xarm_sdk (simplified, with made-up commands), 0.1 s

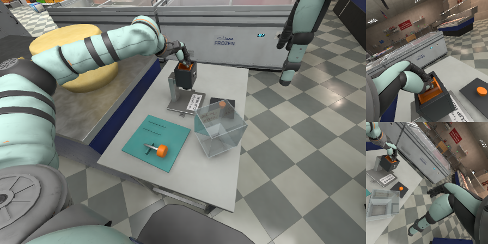R 404 -25 384, 0 0 -100, 100 0 0, 81, tips 13 -10 103, 18 89 104, 3 90 105. L 621 223 206, 16 -37 -91, -99 -9 -13, 0, tips 13 -37 103, 18 -45 105, 3 -45 105. Base. Head 23 43. Camera 167 33 503, 53 28 -80, 38 -92 -7
right.set_servo_cartesian([404.3, -25.4, 383.6, -179.8, 0.1, 90.0])
right.set_gripper_position(850)
right.move_thumb(12.6, -10.3, 103.3)
right.move_index(17.8, 89.0, 104.3)
right.move_middle(3.4, 89.6, 105.3)
left.set_servo_cartesian([620.9, 222.9, 205.5, -171.6, -22.6, -88.2])
left.set_gripper_position(0)
left.move_thumb(12.9, -37.0, 103.4)
left.move_index(17.8, -44.8, 105.1)
left.move_middle(3.2, -44.7, 104.9)
base.move(0.0, 0.0, 0.0)
head.move(22.5, 43.2)

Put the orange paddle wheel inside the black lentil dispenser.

right.set_servo_cartesian([404.0, -25.4, 383.7, -179.9, 0.0, 90.0])
left.set_servo_cartesian([621.5, 222.5, 198.2, -171.6, -22.5, -88.2])
left.move_thumb(18.9, -76.0, 73.4)
left.move_index(14.7, -13.7, 83.3)
left.move_middle(5.0, -25.7, 92.0)
